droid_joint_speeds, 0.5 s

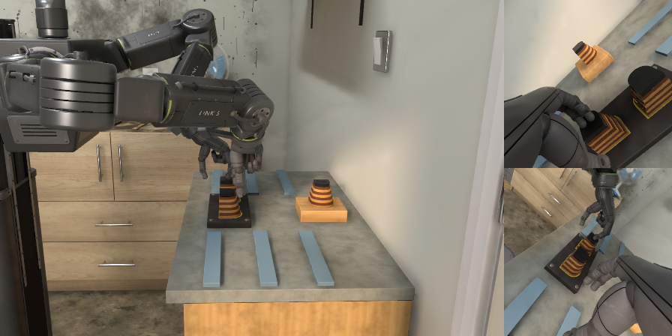R joints 96 62 -102 106 121 -59 -57, 458 -192 132, 1 0 -100, -1 100 0, 60, tips 12 3 105, 20 76 106, 6 76 105, -8 33 55, -18 33 50. L joints 113 19 -128 134 47 -73 127, 405 46 84, 3 0 -100, -100 0 -3, 44, tips 12 -11 105, 20 -68 105, 5 -68 105, -9 -34 55, -18 -33 50. Torso joints 674. Base. Camera 439 -1103 423, 5 96 -27, 100 -4 2

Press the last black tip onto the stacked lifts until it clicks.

[0.00, 0.01, 0.00, 0.01, 0.00, 0.00, 0.01, 0.24, 0.000, 0.000, 0.000, 0.000, 0.000, 0.000, 0.000, 0.000, 0.000, 0.000, 0.000, 0.000, 0.000, 0.000, 0.000, 0.09, 0.07, 0.06, -0.12, 0.15, 0.11, -0.22, 0.47, 0.000, 0.000, 0.000, 0.000, 0.003, -0.001, 0.000, 0.000, 0.000, 0.000, 0.000, 0.000, 0.000, 0.000, 0.000, 0.000, 0.000, 0.000, 0.000]
